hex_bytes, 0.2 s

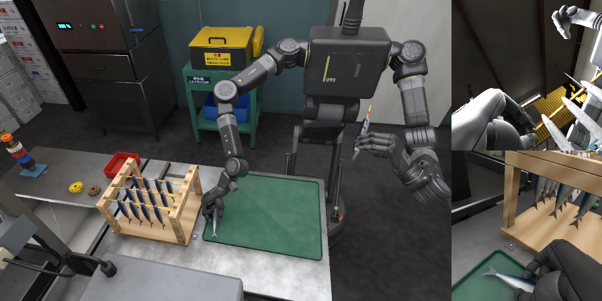R -102 857 543, 3 90 -43, -100 0 -6, 6, tips 16 31 124, 15 61 125, 6 44 71, -10 40 63, -21 39 57. L 376 544 596, -80 18 58, 6 97 -21, 0, tips 16 -39 124, 21 -53 126, 5 -51 125, -12 -48 121, -27 -49 109. Base. Camera 876, -4 68 73, 100 7 0

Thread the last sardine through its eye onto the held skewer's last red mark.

8207F279D800800800FFF7FD7F88048008008008008007F48017FF7EF8018007EC800800800800800800FF6800800800800800800800800800800800800800800800800800800
